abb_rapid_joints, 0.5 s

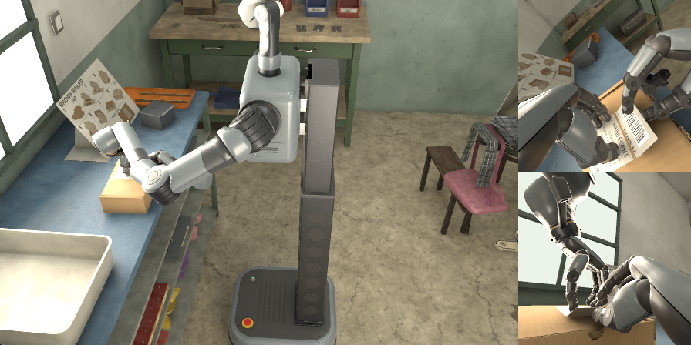R joints 12 25 -62 110 105 85 -62, 514 -45 937, 91 2 -42, 36 -52 77, 3, tips 17 33 124, 25 60 125, 6 44 75, -13 40 66. L joints 55 30 -58 85 81 -59 -34, 579 -45 930, 2 0 -100, -7 100 0, 34, tips 17 -21 123, 26 -72 124, 6 -72 124, -15 -73 121. Torso joints 726. Base. Camera -42 1313 1981, 8 -79 -61, -100 -8 -2
T_ROB_R: MoveAbsJ [12.2,25.1,-62.3,109.7,104.6,84.9,-62.3], vmax, fine, tool0;
T_ROB_R: g_MoveTo 2.8;
T_ROB_R: Set_thumb [17.1,32.6,123.7];
T_ROB_R: Set_index [24.7,60.0,124.6];
T_ROB_R: Set_middle [5.6,43.9,74.6];
T_ROB_R: Set_ring [-13.1,39.8,66.2];
T_ROB_L: MoveAbsJ [55.3,30.4,-57.5,85.0,80.8,-59.4,-33.6], vmax, fine, tool0;
T_ROB_L: g_MoveTo 33.9;
T_ROB_L: Set_thumb [17.3,-21.5,123.4];
T_ROB_L: Set_index [25.8,-71.7,124.0];
T_ROB_L: Set_middle [5.6,-72.0,124.3];
T_ROB_L: Set_ring [-14.9,-72.6,121.0];
Set_torso [726.3];
Set_base [0.0,0.0,0.0];

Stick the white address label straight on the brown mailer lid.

T_ROB_R: Set_thumb [17.0,32.7,123.7];
T_ROB_R: Set_index [24.0,60.1,124.5];
T_ROB_R: Set_middle [5.6,44.0,74.2];
T_ROB_R: Set_ring [-13.2,39.8,66.3];
T_ROB_L: MoveAbsJ [55.2,30.4,-57.5,85.1,80.6,-59.4,-33.6], vmax, fine, tool0;
T_ROB_L: g_MoveTo 35.6;
T_ROB_L: Set_thumb [16.5,-21.3,123.6];
T_ROB_L: Set_index [25.8,-72.7,125.0];
T_ROB_L: Set_middle [5.6,-72.1,124.2];
T_ROB_L: Set_ring [-15.2,-72.5,121.0];
